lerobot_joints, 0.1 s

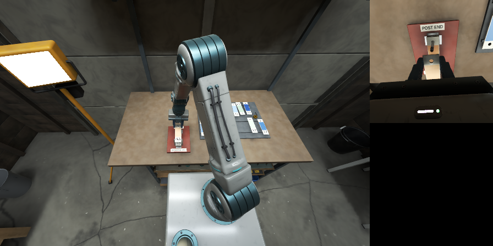R joints -24 36 -4 115 15 32 8, 472 178 117, -7 7 -100, 0 -100 -7, 35. Torso joints 554. Base. Camera -3 148 795, 59 -2 -81, -3 -100 0
{"j1.pos": -24.3, "j2.pos": 36.3, "j3.pos": -4.3, "j4.pos": 115.0, "j5.pos": 14.9, "j6.pos": 31.9, "j7.pos": 7.9, "grip.pos": 32, "t1.pos": 553.5, "forward.pos": 0.0, "left.pos": 0.0, "turn_left.pos": 0.0}

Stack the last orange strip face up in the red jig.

{"j1.pos": -23.8, "j2.pos": 37.4, "j3.pos": -4.4, "j4.pos": 113.1, "j5.pos": 14.7, "j6.pos": 32.8, "j7.pos": 7.8, "grip.pos": 27, "t1.pos": 553.5, "forward.pos": 0.0, "left.pos": 0.0, "turn_left.pos": 0.0}
